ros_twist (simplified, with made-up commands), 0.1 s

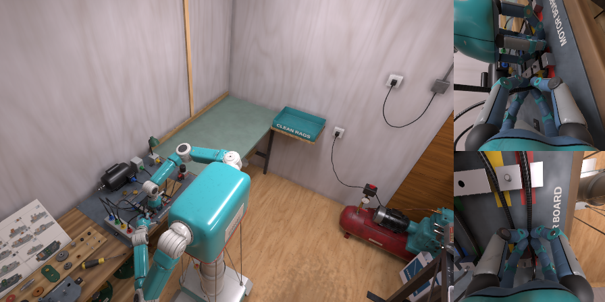R 401 12 877, 0 -6 -100, -59 80 -5, 8, tips 0 -11 122, 11 0 122, 0 11 122, -11 0 121. L 408 101 906, 59 -72 -36, -78 -38 -50, 8, tips 0 12 122, 10 0 121, 0 -10 121, -12 0 122. Base. Camera -421 681 2226, 35 -67 -65, -87 -49 4

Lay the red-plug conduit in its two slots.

right_twist: {linear: {x: -0.001, y: 0.000, z: -0.004}, angular: {x: 0.18, y: -0.03, z: 0.05}}
right_gripper: {position: 0.000}
right_thumb: {thumb_x: 0.000, thumb_y: -0.031, thumb_z: 0.028}
right_index: {index_x: 0.034, index_y: 0.000, index_z: 0.024}
right_middle: {middle_x: 0.000, middle_y: 0.033, middle_z: 0.023}
right_ring: {ring_x: -0.031, ring_y: 0.000, ring_z: 0.020}
left_twist: {linear: {x: 0.006, y: 0.002, z: -0.018}, angular: {x: 0.14, y: 0.17, z: 0.03}}
left_gripper: {position: 0.000}
left_thumb: {thumb_x: 0.000, thumb_y: 0.000, thumb_z: 0.000}
left_index: {index_x: 0.000, index_y: 0.000, index_z: 0.000}
left_middle: {middle_x: 0.000, middle_y: 0.000, middle_z: 0.000}
left_ring: {ring_x: 0.000, ring_y: 0.000, ring_z: 0.000}
cmd_vel: {linear: {x: 0.000, y: 0.000}, angular: {z: 0.00}}
